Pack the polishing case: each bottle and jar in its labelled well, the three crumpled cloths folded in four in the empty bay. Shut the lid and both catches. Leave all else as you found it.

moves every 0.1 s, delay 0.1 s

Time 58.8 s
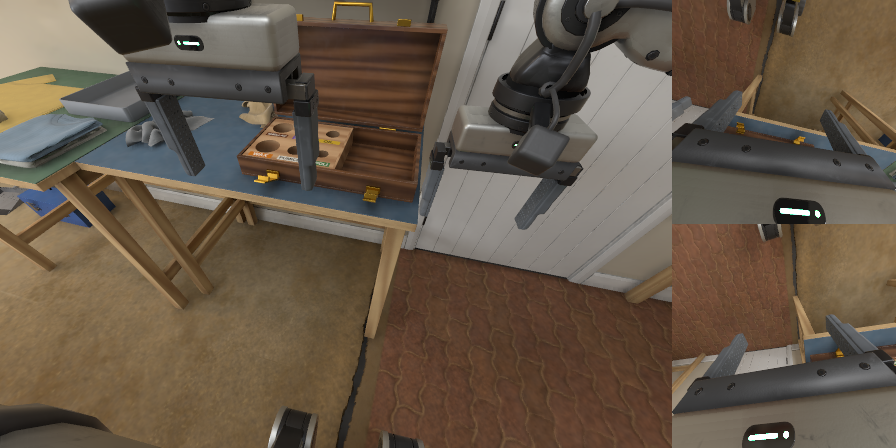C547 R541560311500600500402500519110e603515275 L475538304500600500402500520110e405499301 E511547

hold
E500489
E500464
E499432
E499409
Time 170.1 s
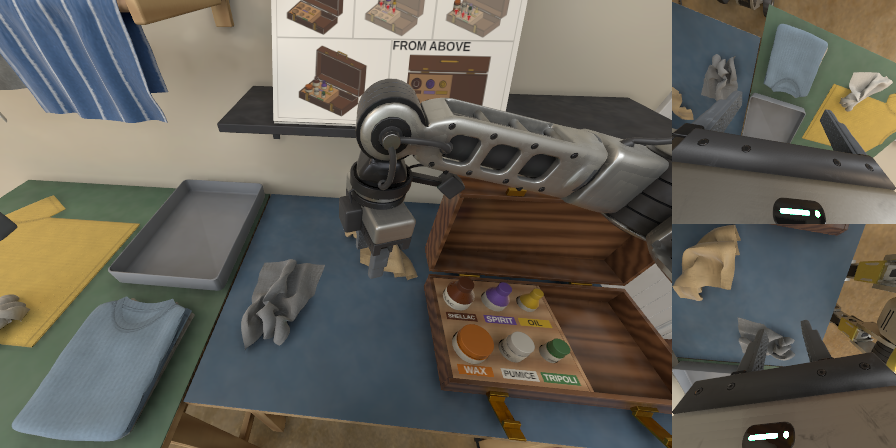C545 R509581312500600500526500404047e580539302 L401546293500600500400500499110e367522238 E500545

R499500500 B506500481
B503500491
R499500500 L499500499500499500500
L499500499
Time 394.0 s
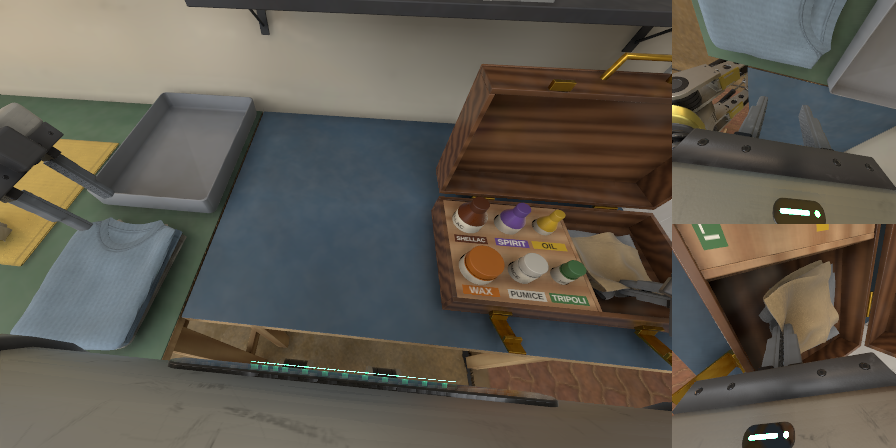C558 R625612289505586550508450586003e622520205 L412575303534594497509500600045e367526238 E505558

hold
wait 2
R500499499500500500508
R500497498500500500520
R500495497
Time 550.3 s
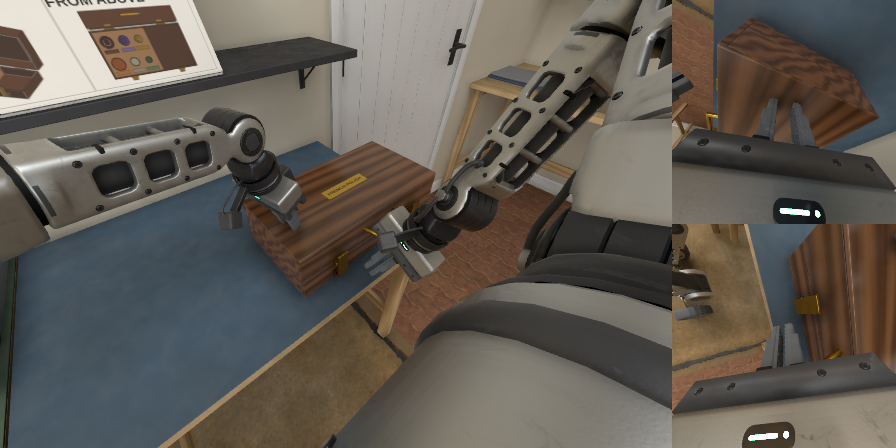C545 R515603325453587515442457570007e572490322 L474589342518595524420500560020e430525267 E460545

R527497503499500499509 L495482492500500500508
R530496508499500499500 L491481486500501500500
R533496511499500498509 L487478479500502500508e476479487
R535496514499501497500 L485477475500502500500
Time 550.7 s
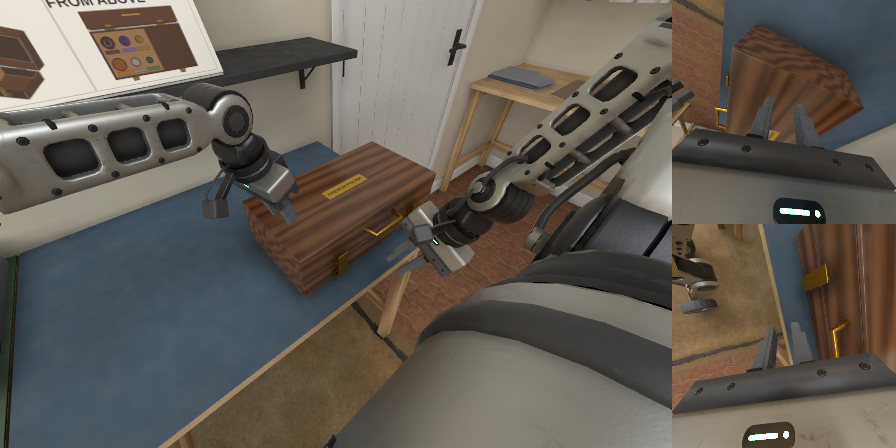C545 R527602326453588513442459570021e584489311 L472581339519595524421500561029e424520264 E460545

R535495515499501497510 L484478473500502500508
R534495515499501497500 L484479472499502500500
R532495515499501497507e509499483 L483481472499503500506
R529495515500501497500e505498488 L483484471499503500500
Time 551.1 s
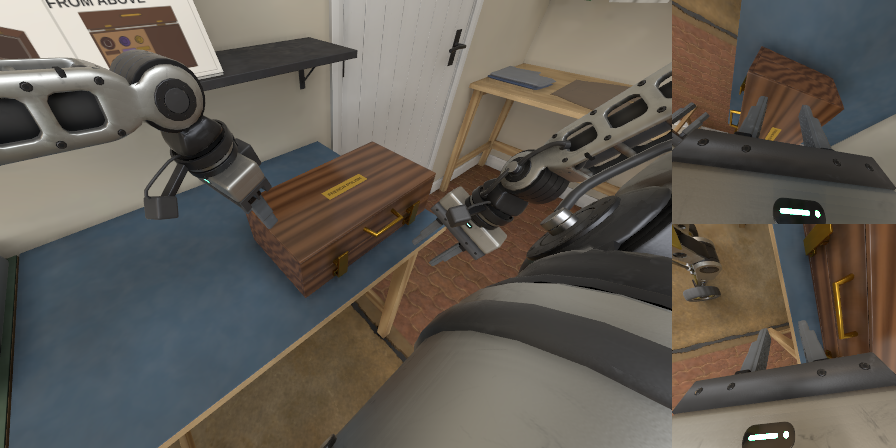C545 R542599333457589512441462571040e592489299 L465571327519595523423500563045e412511256 E460545

R526494515500500497507e504499490 L481489468499503501506
R523494515500500498500e504500492 L481492467499503501500
R522494515501501498507e502500494 L481493467499502501505
R522494515501501498500 L481493467498502501500e479492471
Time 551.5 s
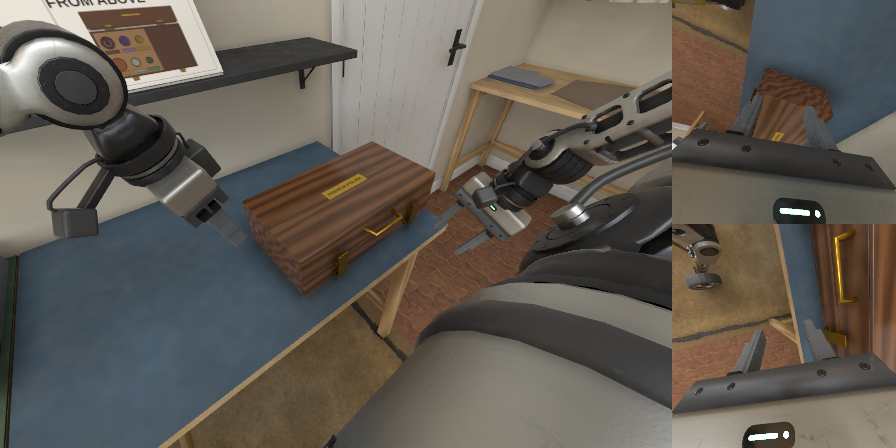C545 R554596339460591512440464572054e595489294 L457565313519596522426500567057e401507245 E460545

R522494515501501497507 L481494466498503500506e481494471
R522494514 L482494467499503500500
R520494513500501498500 L483495470499502501500
R515496510500501498500 L487495478499502501500
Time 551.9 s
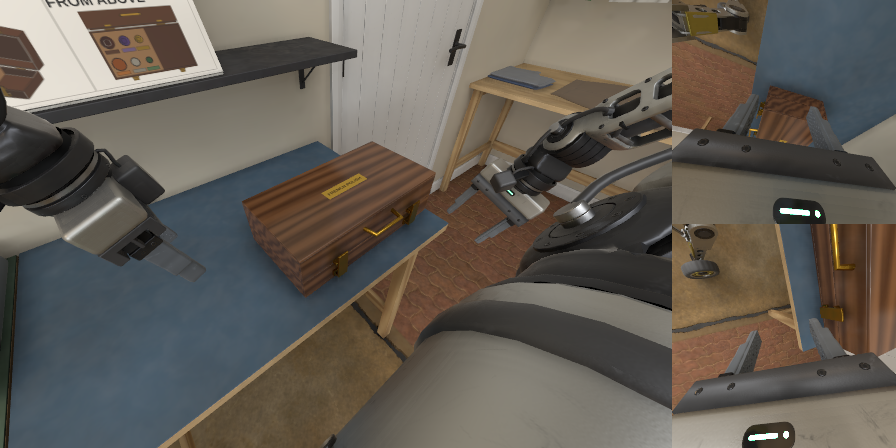C545 R563593346464592514440465572068e596489292 L449562298520596520428500570068e393504232 E460545

R509498506 L492497486
R504500503 L496500493
R501500501500500500503 L499501498499500500503
hold
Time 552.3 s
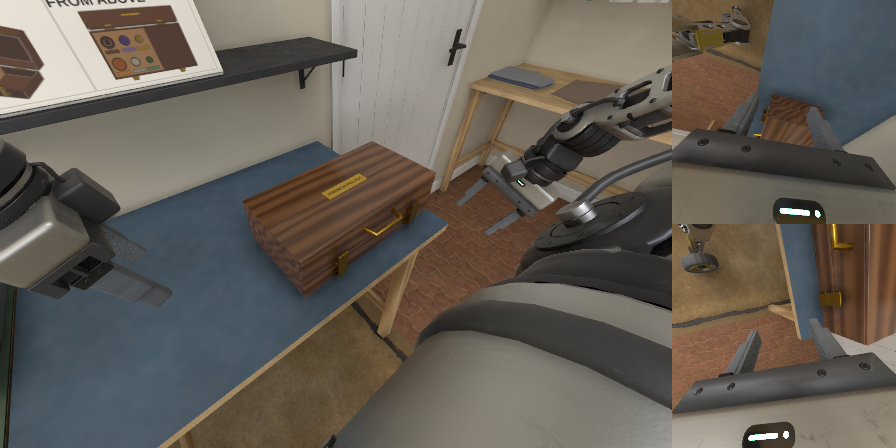C545 R568592349465593514440466573068e596489292 L445561291519596519429500571068e389504225 E460545

hold
L500500500
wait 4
R500500499
R500500498
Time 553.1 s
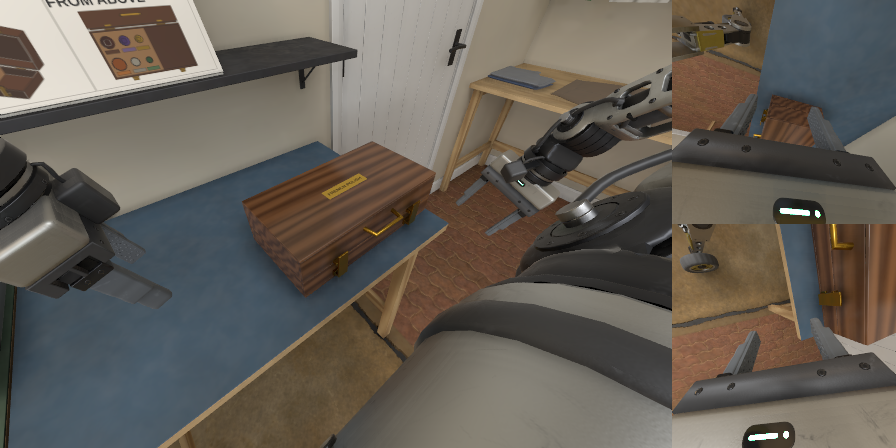C545 R568592349465593514440466573071e596489292 L445561291519596518429501571071e389504225 E460545

hold
hold
hold
hold
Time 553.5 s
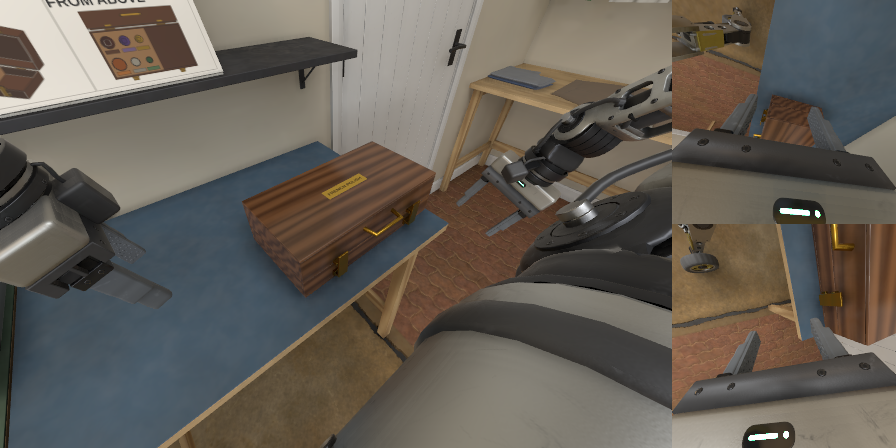C545 R568592348465593514440466573071e596489291 L445561291519596518429501571071e389504225 E460545

hold
hold
R500500500
hold
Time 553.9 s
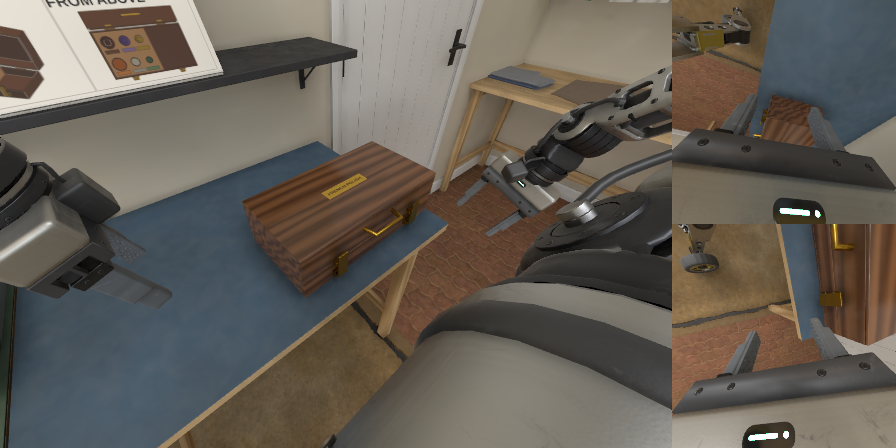C545 R568592348465593514440466573071e596489291 L445561291519596518429501571071e389504225 E460545

hold
hold
hold
hold
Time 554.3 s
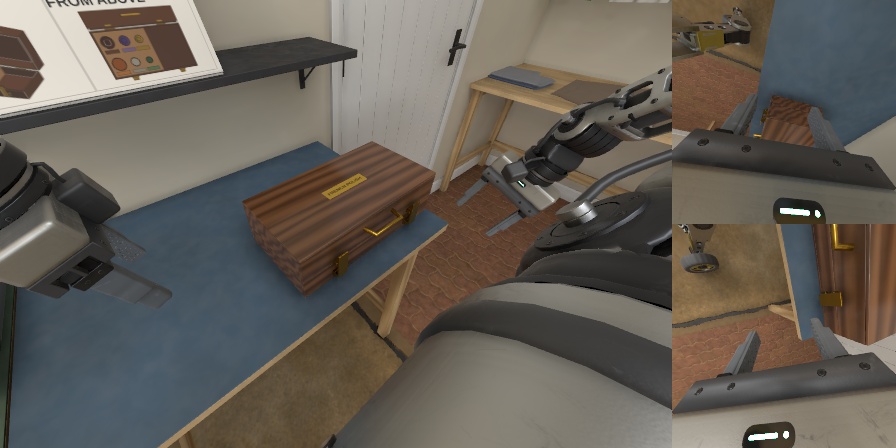C545 R568592348465593514440466573071e596489291 L445561291519596518429501571071e389504225 E460545

done
